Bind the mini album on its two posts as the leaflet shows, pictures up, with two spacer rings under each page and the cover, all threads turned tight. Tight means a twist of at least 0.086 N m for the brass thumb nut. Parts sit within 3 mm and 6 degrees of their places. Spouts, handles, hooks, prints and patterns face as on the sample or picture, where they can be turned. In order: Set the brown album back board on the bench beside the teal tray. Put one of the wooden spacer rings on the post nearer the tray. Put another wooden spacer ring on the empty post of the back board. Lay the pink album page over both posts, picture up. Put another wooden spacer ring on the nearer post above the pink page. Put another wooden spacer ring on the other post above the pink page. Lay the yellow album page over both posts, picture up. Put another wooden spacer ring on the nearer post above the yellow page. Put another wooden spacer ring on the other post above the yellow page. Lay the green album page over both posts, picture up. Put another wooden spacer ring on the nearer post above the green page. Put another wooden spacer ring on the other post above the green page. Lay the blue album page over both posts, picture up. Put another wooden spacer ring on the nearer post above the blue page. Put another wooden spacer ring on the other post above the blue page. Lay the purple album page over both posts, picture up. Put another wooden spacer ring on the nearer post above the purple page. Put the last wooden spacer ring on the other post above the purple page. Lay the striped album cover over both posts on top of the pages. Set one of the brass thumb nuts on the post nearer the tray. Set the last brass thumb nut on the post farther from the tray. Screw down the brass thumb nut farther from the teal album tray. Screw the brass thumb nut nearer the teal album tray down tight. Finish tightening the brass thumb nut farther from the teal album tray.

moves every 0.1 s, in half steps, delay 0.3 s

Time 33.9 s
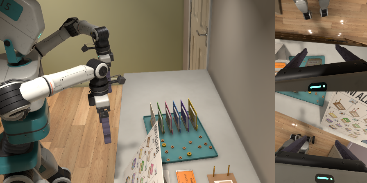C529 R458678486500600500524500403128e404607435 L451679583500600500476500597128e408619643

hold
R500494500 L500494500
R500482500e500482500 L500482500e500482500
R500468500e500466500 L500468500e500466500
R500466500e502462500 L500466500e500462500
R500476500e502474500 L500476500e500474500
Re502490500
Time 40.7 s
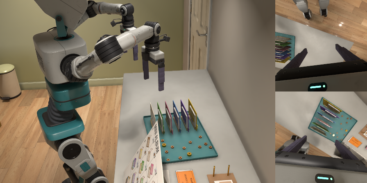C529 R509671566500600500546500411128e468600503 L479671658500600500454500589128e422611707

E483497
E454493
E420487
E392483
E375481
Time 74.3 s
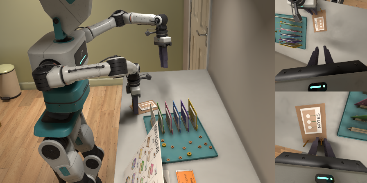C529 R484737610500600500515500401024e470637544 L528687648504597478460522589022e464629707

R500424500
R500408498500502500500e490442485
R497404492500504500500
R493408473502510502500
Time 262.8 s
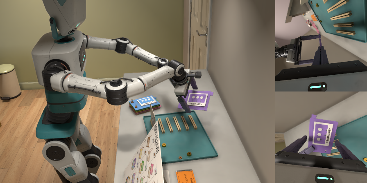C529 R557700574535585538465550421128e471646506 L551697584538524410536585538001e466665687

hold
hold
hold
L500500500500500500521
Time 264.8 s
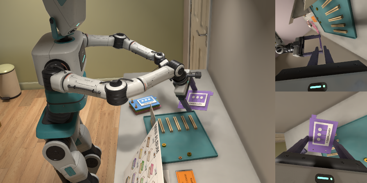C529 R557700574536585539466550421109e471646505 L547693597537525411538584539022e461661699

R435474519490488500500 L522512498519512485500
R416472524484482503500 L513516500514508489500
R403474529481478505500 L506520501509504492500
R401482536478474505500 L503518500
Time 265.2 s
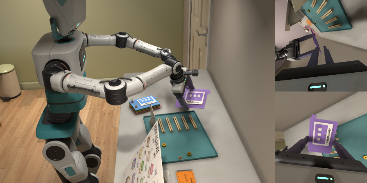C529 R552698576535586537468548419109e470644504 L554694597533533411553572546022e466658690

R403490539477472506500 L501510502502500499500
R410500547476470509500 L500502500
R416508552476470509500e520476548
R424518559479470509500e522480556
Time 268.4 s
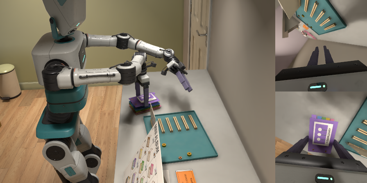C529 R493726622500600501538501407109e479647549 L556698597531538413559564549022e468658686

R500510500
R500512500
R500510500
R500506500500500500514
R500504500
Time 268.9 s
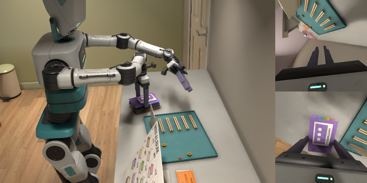C529 R493728622499600501538501407109e479648549 L556698597531538413559564549022e468658686

hold
hold
R500496500
R500484500
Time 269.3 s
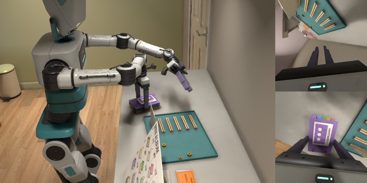C529 R493730622499600501538501407109e479649549 L556698597531538413559564549022e468658686

R500470500500502500460
R498462494500502500460
R492460483500500500460
R480468459
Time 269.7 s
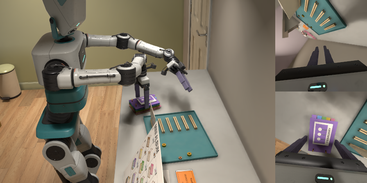C529 R493728622499600501538501407123e479648549 L556698597531538413559564549022e468658686

R473476434
R471482413498502501460
R473488399498504501460
R476494394498504501460
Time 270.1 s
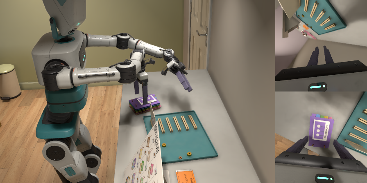C529 R491720618500600501537501407102e479643543 L556698597531538413559564549022e468658686

R482498391498502501460
R489502391498502501460e467490401
R496504390498502501470
R502504391498502501500
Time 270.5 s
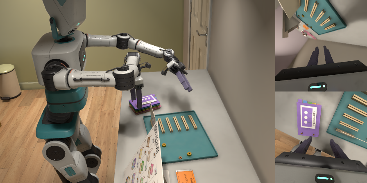C529 R485717597500600501535501406071e477641522 L556698597531538413559564549022e468658686

R508508391498504501500
R516510392
R523512394498502501500
R530512397498502501500
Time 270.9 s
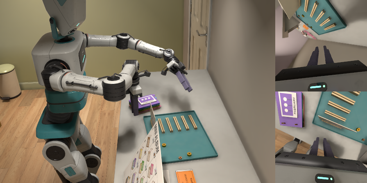C529 R484718573500600501534501406019e468640499 L556698597531538413559564549022e468658686

R535514397497502500500
R541516401497504500500e457502463
R546520404e466500476
R553524409
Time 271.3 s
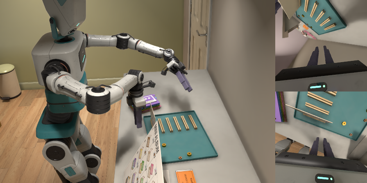C529 R489720549500600501532501405019e454642483 L556698597531538413559564549022e468658686

R555524415499502498500
R552526427
R545528444499502498500
R532526466
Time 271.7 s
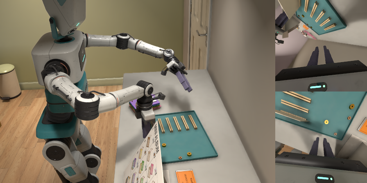C529 R499725528499600500530501405019e446643477 L556698597531538413559564549022e468658686

R517522483
R508514494
hold
hold
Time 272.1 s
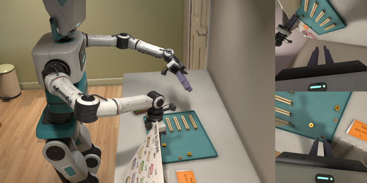C529 R509730516500600500529501404019e447645477 L556698597531538413559564549022e468658686

hold
R503510500500500500505
R504520502
R501524502
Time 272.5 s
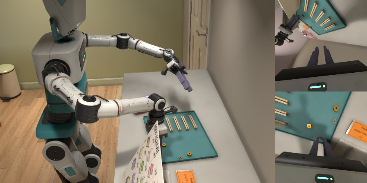C529 R510732515500600500529500404019e447646477 L556698597531538413559564549022e468658686

R501520502
R500512500
hold
hold
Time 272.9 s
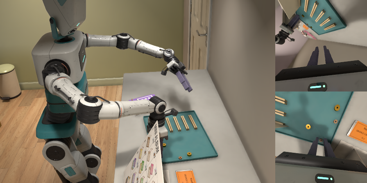C529 R510736515500600500529500404024e448647478 L556698597531538413559564549022e468658686

R501500502500500500476
hold
R500500500
hold
hold
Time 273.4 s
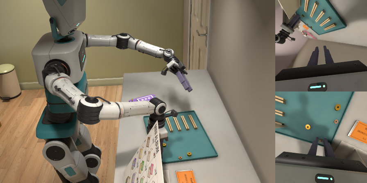C529 R510737515500600500529500404024e448648478 L556698597531538413559564549022e468658686

hold
R500498500
R500486500
R500472503
R494464512
R490460529
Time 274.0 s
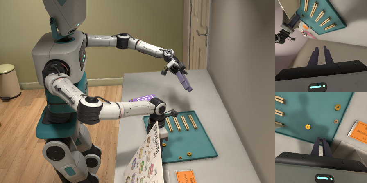C529 R510737515500600500529500404013e448648478 L556698597531538413559564549022e468658686

R483460552
R475462574e518480513 Le498500501
R472466587
R470472591501498502500
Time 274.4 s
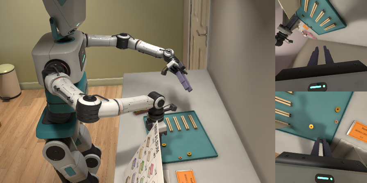C529 R509730518500600500529500404013e448645477 L556698597531538413559564549022e468658686

R471476595
R472478597
R472480597
R475484597e545488553
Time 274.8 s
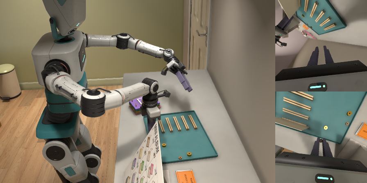C529 R503722536500600500530500404013e453642482 L556698597531538413559564549022e468658686

R477486598e547486562
R477488598500498500500
R478488600
R479490599
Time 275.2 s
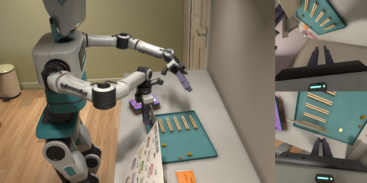C529 R497718557500600500530500405013e462640492 L556698597531538413559564549022e468658686

R481494598
R482496599
R483500601
R485504597
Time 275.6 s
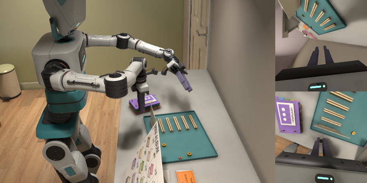C529 R492715579500600499531499405013e472638508 L556698597531538413559564549022e468658686

R487512582503498500500
R491518566e507506563
R495520542
R499518521
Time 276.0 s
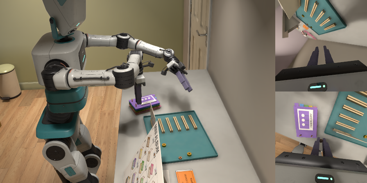C529 R488715601500600499531499405013e478639528 L556698597531538413559564549022e468658686

R499510508
R498504501
hold
hold
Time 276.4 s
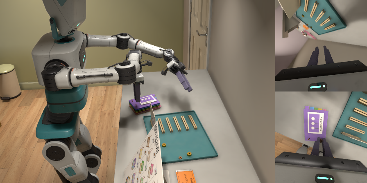C529 R487719611500600500531500405013e479641537 L556698597531538413559564549022e468658686

hold
R497502497
R493504495
R492506496
R493508498
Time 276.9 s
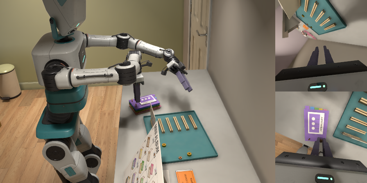C529 R487720611500600500531500405013e479641537 L556698597531538413559564549022e468658686

R496510498
R499512498
R500512500
R500510500
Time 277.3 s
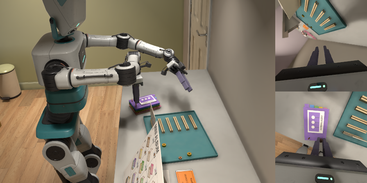C529 R486721611500600500531500405013e479642536 L556698597531538413559564549022e468658686

R500510500
R500510500
hold
R500502500
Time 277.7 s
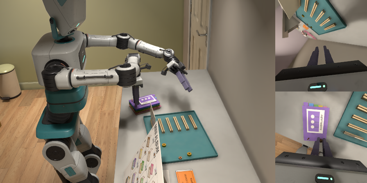C529 R485723610500600500531500405013e479643536 L556698597531538413559564549022e468658686

hold
hold
R500506500
R500512500
R500514500
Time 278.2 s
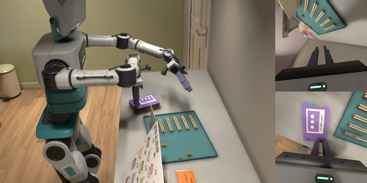C529 R485725610500600500531500405013e479644536 L556698597531538413559564549022e468658686

R500518500500500500511
hold
hold
hold
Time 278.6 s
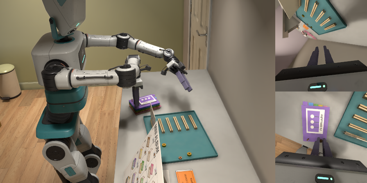C529 R485725610500600501531501405013e479644536 L556698597531538413559564549022e468658686

hold
hold
R500496500
R502484499
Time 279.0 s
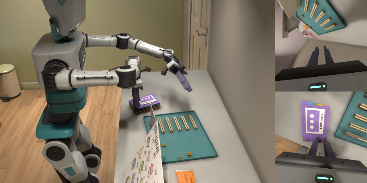C529 R485728610499600500531500405024e479645537 L556698597531538413559564549022e468658686

R502470499
R503458495499502498500
R507452487500508500500
R521448468498518501500
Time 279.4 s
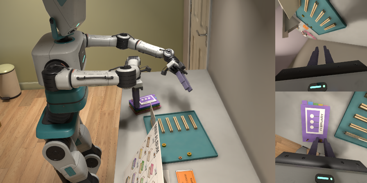C529 R485726610500600500531501405024e479645536 L556698597531538413559564549022e468658686

R531448449498528501500
R537452437500532500500
R539460433500534500500
R540468432500536500500
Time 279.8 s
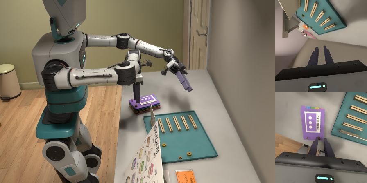C529 R488716607500600500525500403024e479639533 L556698597531538413559564549022e468658686

R539474430500536500500
R538480429498536501500
R537484431498536501500
R537488431500536500500
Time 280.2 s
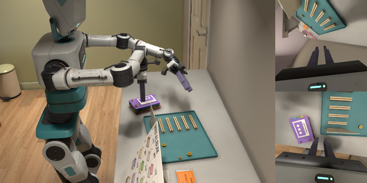C529 R496707592500600500499500400024e476635520 L556698597531538413559564549022e468658686

R536492430499536498500
R536496430499536498500e481492464
R536500430500536500500
R536504430500536500500
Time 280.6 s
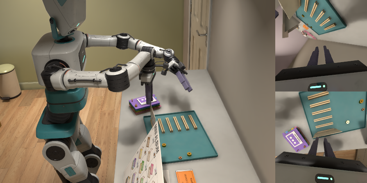C529 R504703577500600501471500404024e472634509 L556698597531538413559564549022e468658686

R535508428498536501500
R535512428498536501500
R533516430499536498500
R532520428499536498500
